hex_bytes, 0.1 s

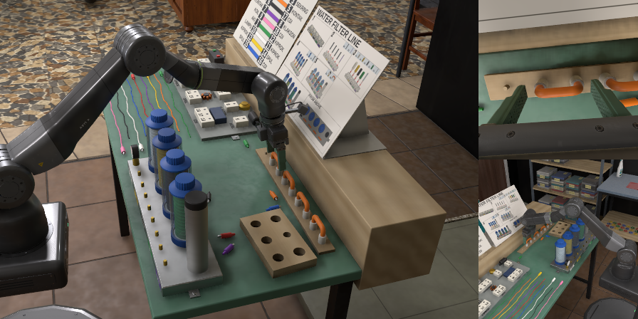R 128 904 1358, 13 99 4, 29 0 -96, 86. Base. Camera 957, 1 56 83, 100 -2 0

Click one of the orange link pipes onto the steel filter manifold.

7EE80384C800800800376800800800
